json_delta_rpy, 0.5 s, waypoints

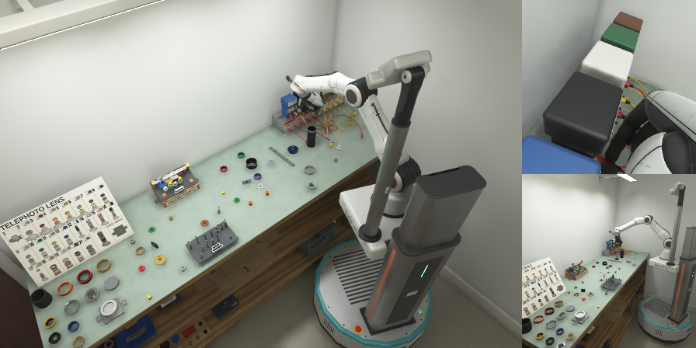R 790 150 927, 21 22 -95, 32 -94 -14, 0, tips 24 55 154, 26 80 156, 9 64 89, -14 61 79, -31 60 72. Base. Camera -741 688 2110, 69 -11 -72, -23 -97 -7

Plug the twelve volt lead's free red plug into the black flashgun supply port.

{"arm": {"position": {"x": 6.7, "y": 2.9, "z": 0.9}, "rotation": {"roll": 0.0, "pitch": 0.0, "yaw": 0.1}, "thumb": {"thumb_x": 4.0, "thumb_y": 22.0, "thumb_z": -12.0}, "index": {"index_x": 5.0, "index_y": -21.1, "index_z": -13.0}, "middle": {"middle_x": 0.0, "middle_y": 0.0, "middle_z": 0.2}, "ring": {"ring_x": 0.1, "ring_y": -0.2, "ring_z": -0.3}, "little": {"little_x": 0.9, "little_y": -0.8, "little_z": 0.8}}, "base": {"forward": 0.1, "left": 0.1, "turn_left": 0.0}}
